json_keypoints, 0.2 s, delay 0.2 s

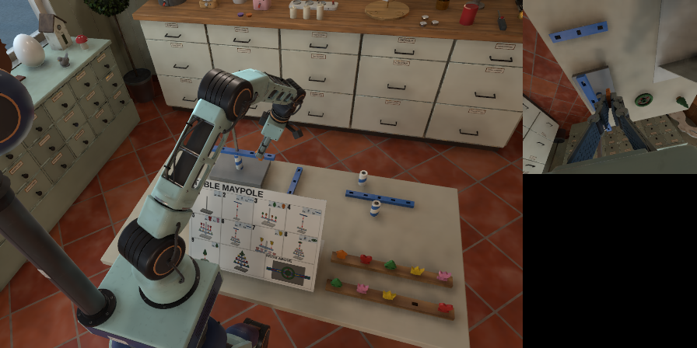R 586 -59 189, 0 40 -92, -100 -1 0, 7. Base. Camera -293 -397 1065, 64 25 -72, 29 -95 -8
{"arm": {"points": [586.8, -107.6, 298.5, 599.7, -59.0, 188.7, 572.8, -59.3, 188.7]}, "base": [0.0, 0.0, 0.000]}

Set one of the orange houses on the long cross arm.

{"arm": {"points": [603.2, -90.9, 302.6, 612.7, -42.5, 192.7, 592.7, -42.7, 192.7]}}
